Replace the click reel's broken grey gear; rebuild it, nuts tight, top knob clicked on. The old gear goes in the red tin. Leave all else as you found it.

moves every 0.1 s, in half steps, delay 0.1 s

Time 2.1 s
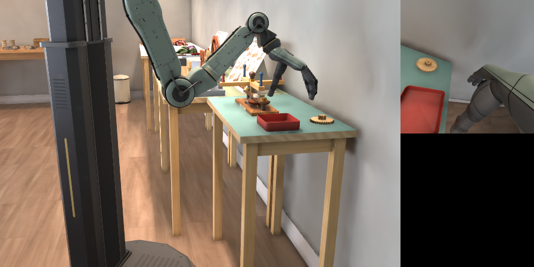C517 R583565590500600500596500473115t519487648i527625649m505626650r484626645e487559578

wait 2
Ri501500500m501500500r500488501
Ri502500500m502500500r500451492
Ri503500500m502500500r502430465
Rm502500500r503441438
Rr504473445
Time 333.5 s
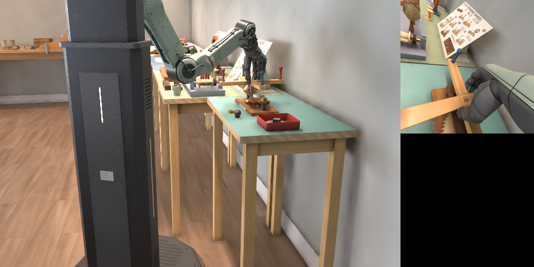C517 R565572708499600500558500582049t520522648i530590650m508590650r487552567e487550636

R500504500500502500500
hold
hold
Rt501524495i501489498m499488497
R500500500t500508499i500496500m499496499
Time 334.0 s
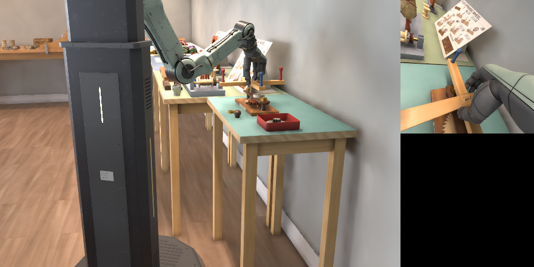C517 R565573708500600500559500580049t519522648i530590650m508591650r487552567e486550635

Rt500499500i500501500m500501500
hold
Ri500501500
R500498500t500500499i500501500m500501500
R500494500t500498500i500503500m499503500
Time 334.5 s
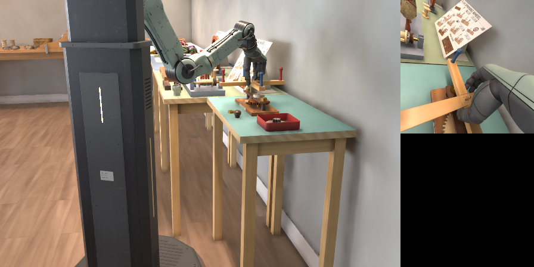C517 R565573708500600500559500581053t519520648i530592650m508592650r487552567e486550635

R500490500t500493500i501507500m499507500r500498503
R500484500t500491501i501510500m499510500r500497507
R499482498t500493500i501506500m500506500r500497508
R498480501t500498500i500501500m501501500r500499507
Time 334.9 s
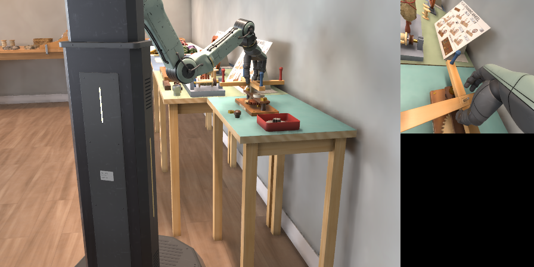C517 R565570708500600500559500581071t519511649i531601650m508602650r487549573e487550636

R498480501t500501500r500500505
R500486500i500499500m500498500r500500504
hold
hold
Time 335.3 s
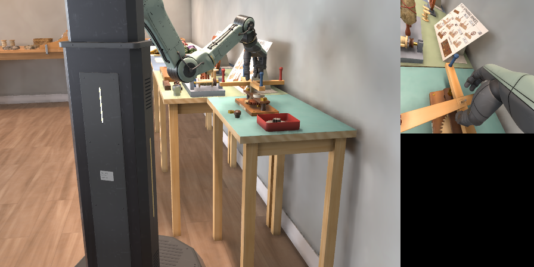C517 R565567708500600500559500581069t519512649i531600650m508600650r487548579e488549637

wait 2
Rt500498501i499504501m500494498
Rt500490501i496512501m499478487
Rt500481500i493519500m499457463
Rt500479498i492519498m500461453
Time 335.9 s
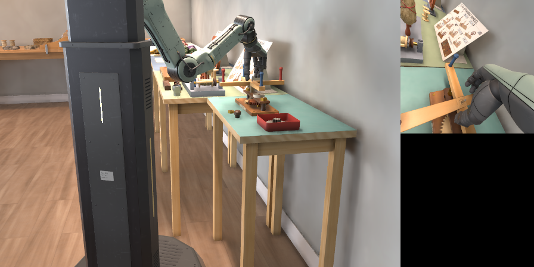C517 R565567708500600500559500581072t519502650i527612651m507574634r487548579e488549637

Rt500485498i493513497m501479457
hold
Rm501499490
Rm500500497
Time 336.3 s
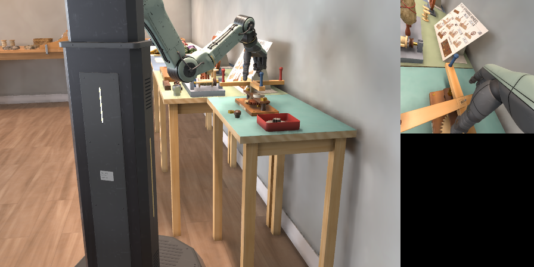C517 R565567708500600500559500581082t519487648i520625648m508553592r487548579e488549637

R498500499t501505501i500498501
R493496490499506498500t500509501i499495501m500500499
R488490479499512498500t500511501i499492501
R477486463500518500500t500511500i500491501
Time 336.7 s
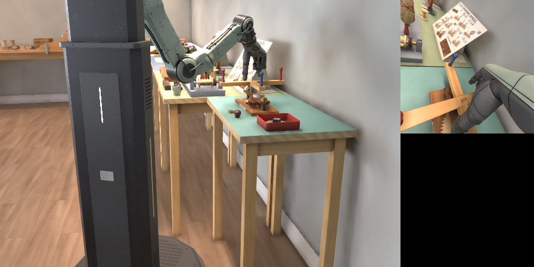C517 R563566705501600500563499578071t520496649i519619650m508553590r487548579e486550635

R469486449500526500500t500511500i500490500
R462490440500532500500t500511500i500490500
R458494433499534502500t500509498i500489500
R455502432499536502500t500510491i500490495
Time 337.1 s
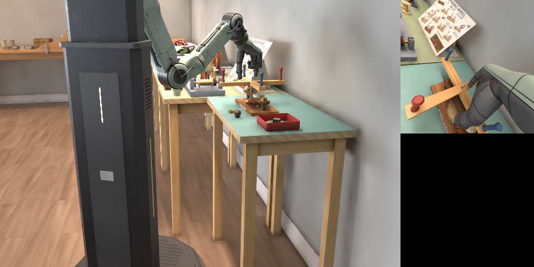C517 R557563694501600501577499564053t520508649i519608650m508552590r487548579e479554631

R458510433498536501500t502511483i501489489
R461514436498532501500t502509483i502490485
R464514442498530501500t502507489i502491486
R470522453498526501500t501507495i502492491
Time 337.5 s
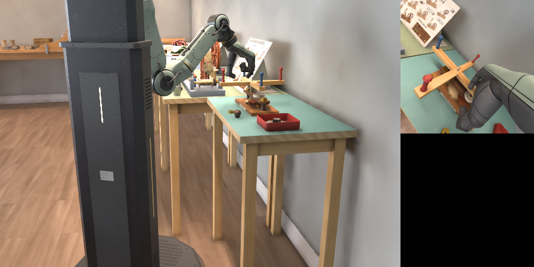C517 R547566678501600501592499540030t522522630i521591634m508552590r487548579e464560621

R474534460499522502500t500504498i499500501
R474554460499520502500t500510498i500495500m500500497r500500498
R475568457498522501500t500498500i501498499m499500500r500500501
R477568463498520501500t500500501i500499497m500500501r500500501
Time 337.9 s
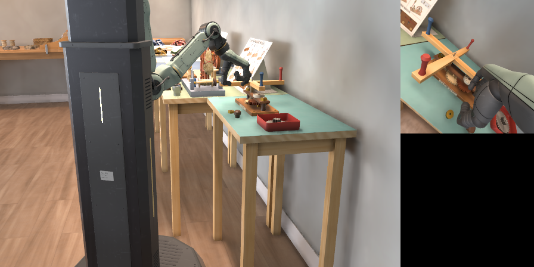C517 R541577669500600501597500523019t522530628i522585632m508552588r487548579e453562613

R482562472500514500500t500498501i500500499
R489546484499508498500t500502499i501495498m501500500r500500499
R496528493t501508497i502488496m500500496r500500497
R498516499t500501499i500498499m500500499r500500499
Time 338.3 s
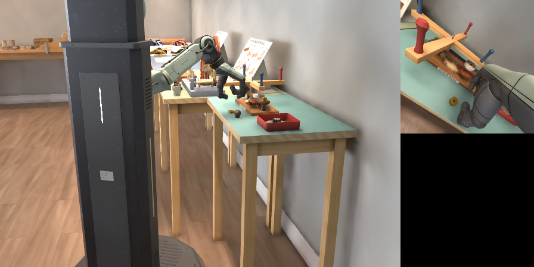C517 R538587665500600500599500516017t522530628i523580629m508552588r487549579e445562607

R500508500t500498501i499504502m500500501r500500501
hold
hold
hold
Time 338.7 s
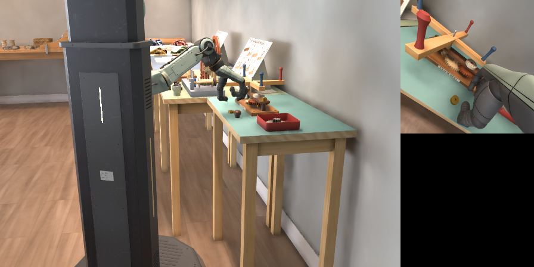C517 R538588665500600500599500516020t522529628i522584631m508552589r487548579e445562607

R499510504
R498522509
R497534511501502502500
R498542513
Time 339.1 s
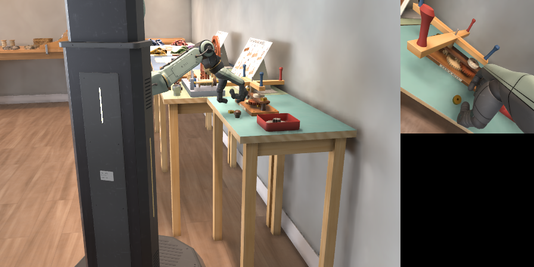C517 R538593667500600500599500516021t522528629i522584631m508552589r487549580e445562607

R499542511
R499536504
R499528502500500500500
R498520501
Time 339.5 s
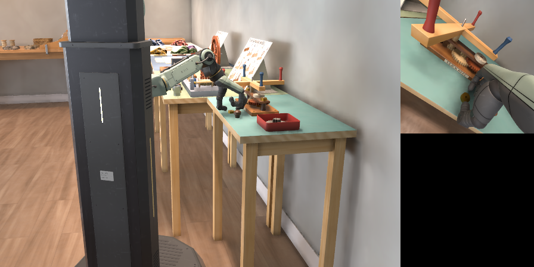C517 R538601668499600500599501516021t522528629i522584631m508552589r487549580e444562606

R500510500
hold
hold
Rt500502500i500498500
Rt500505500i501495500
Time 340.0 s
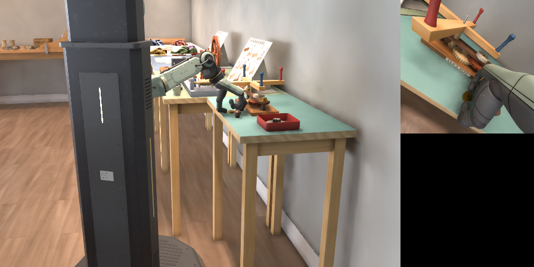C517 R538602668500600500599500516020t522529629i523584630m508552589r487549580e444562606

hold
Ri501495500
Rt500502500i500496501
Ri500496501
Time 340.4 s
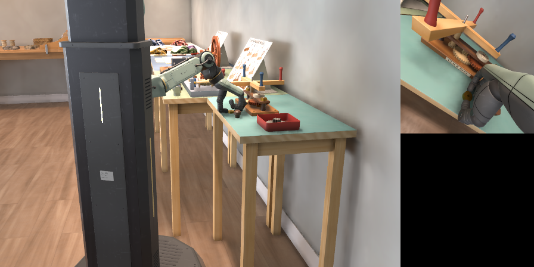C517 R538602668500600500599500516013t522533629i524578630m508552589r487549580e444562606

Rt500502500i500496501
Rt500499499i500499499
Rt500502499i500498499m500500497r500500498
Rt500503498i500497498m500500496r500500496
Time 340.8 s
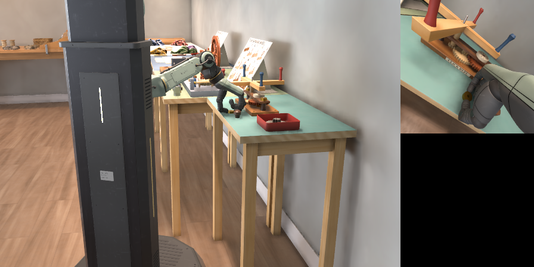C517 R538602668499600500599501516012t522533628i524576630m508552589r487549579e444562606

Rt501504499
Ri501496499m500500496r500500496
Rt500503499m500500496r500500497
Rm500500496r500500497
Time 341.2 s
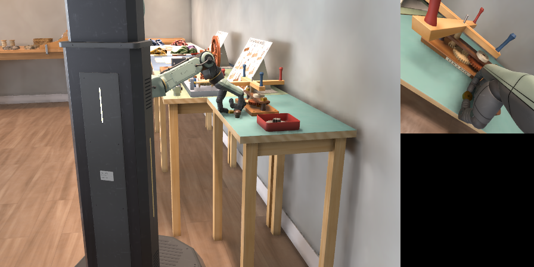C517 R538602668499600500599501516010t523535628i524575630m508553583r487549574e444562606

Ri500496499m500500496r500501497
hold
R500498500m500500496r500501497
R500496500
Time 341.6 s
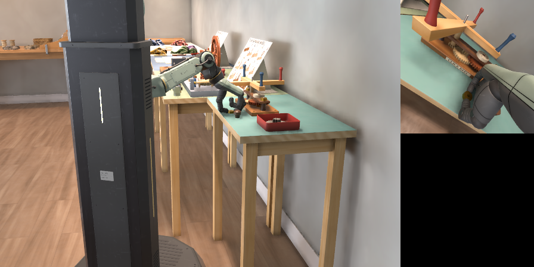C517 R538602668499600500599501516009t523535628i524575630m508553579r487550571e444562606

R500492500i501495499m500501497r500501497
R501488502
R503480503
R507468508i501495498r500501499
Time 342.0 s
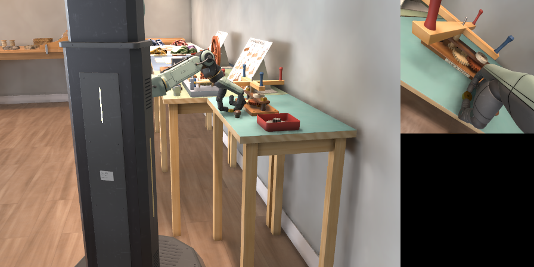C517 R538599668499600500599501516010t523536628i524575631m508554576r487551568e444562606

R517454522
R525444536
R532438545
R532434547
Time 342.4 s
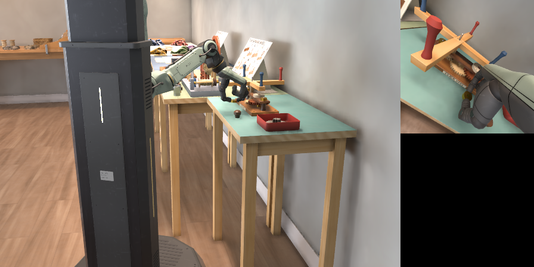C517 R543587675500600500599500516010t523536628i524575631m508554576r487551567e453562614

R532434547
R532438545
R528452538
R525464535
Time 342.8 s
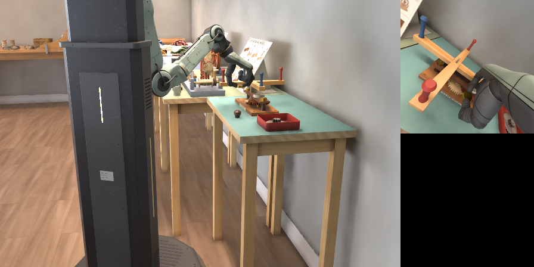C517 R550575685499600500599501516010t523536628i524575631m508554576r487551567e465559625

R529468542
R536472552
R541472561
R543472563
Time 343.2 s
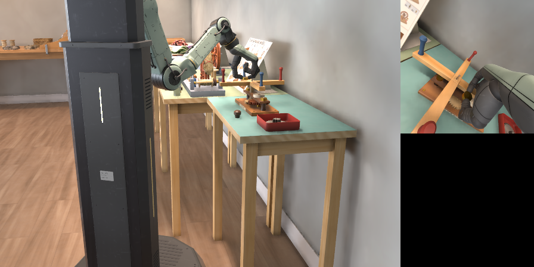C517 R556569694499600500599501516010t523536628i524575631m508554576r487551567e473556633

R539478555
R529488542
R515500525
R507510508
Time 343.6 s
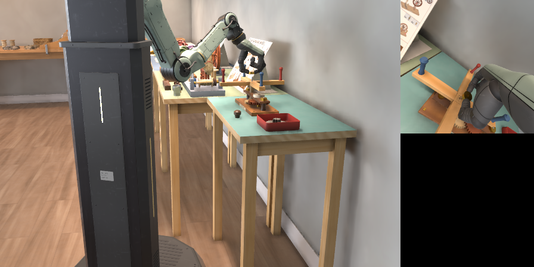C517 R564565706499600500599501516010t523536628i524575631m508554576r487551567e482549643

R501510502
R500506500
hold
hold
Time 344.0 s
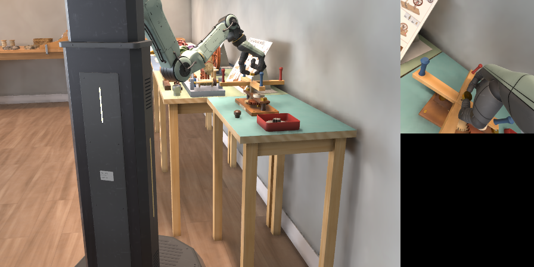C517 R564567706499600500599501516010t523536628i524575631m508554576r487551567e482549643

hold
R499502498499500496500
R501506498498498492500
R499506498
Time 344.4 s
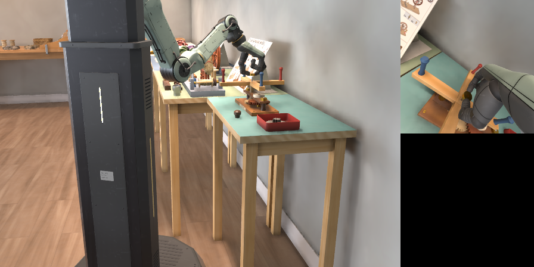C517 R564568706501600499599499516010t523536628i524575631m508554576r487551567e481550643

R500506500
R500506500
R500506500
R500504500
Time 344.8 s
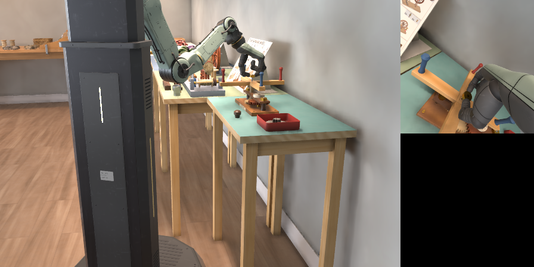C517 R564569706503600499599498516010t523536628i524575631m508554576r487551567e480551642

hold
hold
R499510498
R499522498
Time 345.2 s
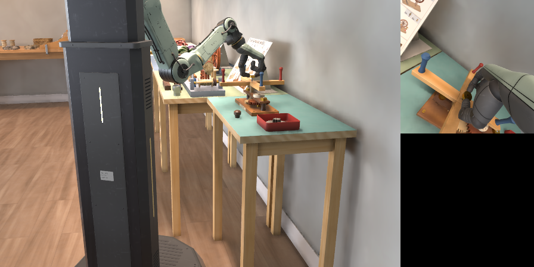C517 R564570706503600499599497516010t523536628i524575631m508554576r487551567e480551642

R500522500
R500516500
hold
R500502500t500502500i501495497
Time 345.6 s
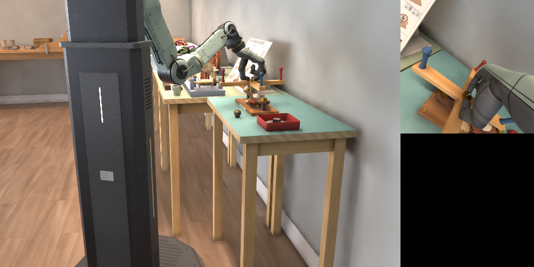C517 R564574705503600499599498517009t523536628i524575631m508554576r487551567e478552640

hold
hold
Rt500501500i500498499
R500500500t500500499i500500501
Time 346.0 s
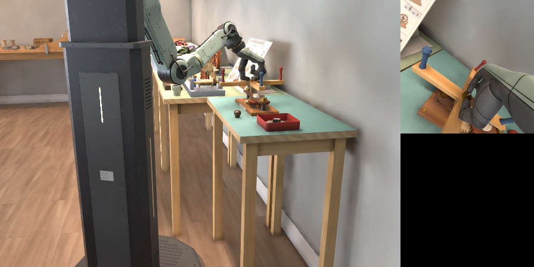C517 R564574705503600499599498516009t523536628i524575630m508554576r487551567e479552640

hold
Rt500499500i500501500
Rt500498500
R500498500t500498500i500502499
R500494500t500494501i499505499m500500501r500500501
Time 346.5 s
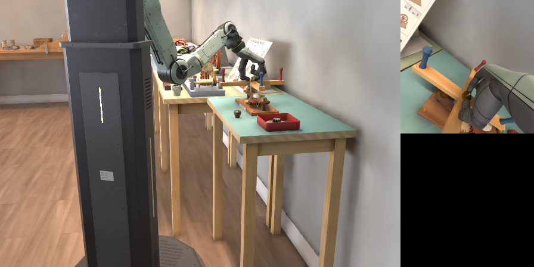C517 R564574705503600499599498516012t523534628i524576631m508554576r487551567e478552640

R500490500t500493501i499508500m500499506r500498506
R500486500t500496500i499506500m500500507r500497508
R500482500m500500507r500497508
R500480500501500502500m500500507r500499506
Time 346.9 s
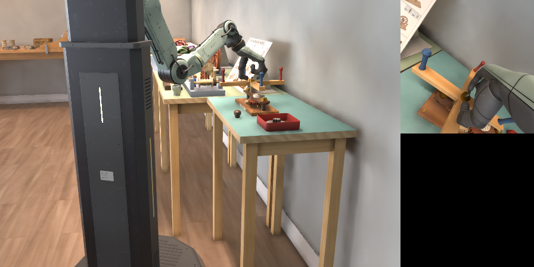C517 R564572705503600499599497516021t523528629i523584630m508553581r487549573e479551641

R500480500m500499506r500500504
R500482500501500504500
R500486500m500500502
Rr500500501
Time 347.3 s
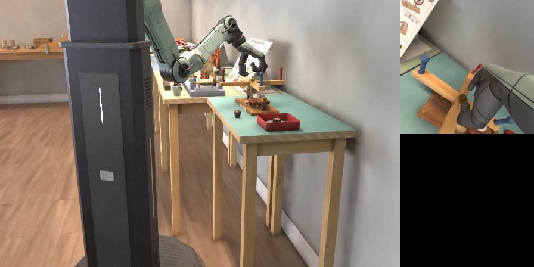C517 R564568705501600500599499516021t523528628i523584630m508552588r487548579e481550642

R500498500
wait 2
Rt500500502i500501503m500500501
Rt500494510i500510512m499501514
Rt500479519i501525519m498517541
